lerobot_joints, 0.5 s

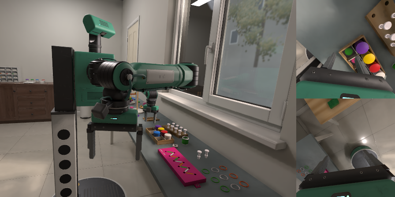R joints 93 34 87 119 88 90 136, 79 -685 261, 1 0 -100, -95 32 -1, 110. L joints 73 26 -95 112 70 -84 132, 457 33 90, 0 -1 -100, 69 -72 1, 62. Torso joints 654. Base. Camera 12 -1092 494, 34 92 -19, 94 -34 6
{"right_j1.pos": 93.1, "right_j2.pos": 33.6, "right_j3.pos": 87.0, "right_j4.pos": 118.5, "right_j5.pos": 87.8, "right_j6.pos": 90.2, "right_j7.pos": 136.4, "right_grip.pos": 100, "left_j1.pos": 72.7, "left_j2.pos": 25.8, "left_j3.pos": -95.2, "left_j4.pos": 112.1, "left_j5.pos": 70.3, "left_j6.pos": -83.7, "left_j7.pos": 131.9, "left_grip.pos": 56, "t1.pos": 654.4, "forward.pos": 0.0, "left.pos": 0.0, "turn_left.pos": 0.0}

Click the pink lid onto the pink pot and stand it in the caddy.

{"right_j1.pos": 93.0, "right_j2.pos": 33.6, "right_j3.pos": 87.1, "right_j4.pos": 118.5, "right_j5.pos": 87.8, "right_j6.pos": 90.1, "right_j7.pos": 136.4, "right_grip.pos": 100, "left_j1.pos": 72.7, "left_j2.pos": 25.8, "left_j3.pos": -95.2, "left_j4.pos": 112.1, "left_j5.pos": 70.3, "left_j6.pos": -83.7, "left_j7.pos": 131.9, "left_grip.pos": 56, "t1.pos": 654.4, "forward.pos": -1.2, "left.pos": 111.4, "turn_left.pos": 0.3}
